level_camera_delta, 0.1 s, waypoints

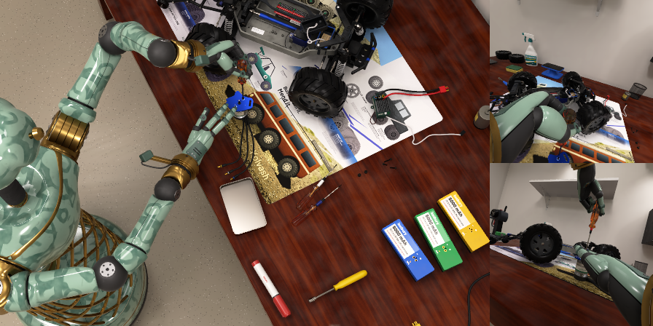R -127 1668 732, 1 69 73, 76 -48 44, 25, tips 46 87 63, 22 120 81, 3 129 83. L -21 1483 774, 68 61 -41, -41 -15 -90, 0, tips 13 -35 103, 14 -42 104, 6 -39 51. Camera 2443, -2 93 36, 100 2 0

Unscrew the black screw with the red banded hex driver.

R501501499500500501499t500500500i500500500m499499500 L497500496500527500500t502475487i504519490m500501502
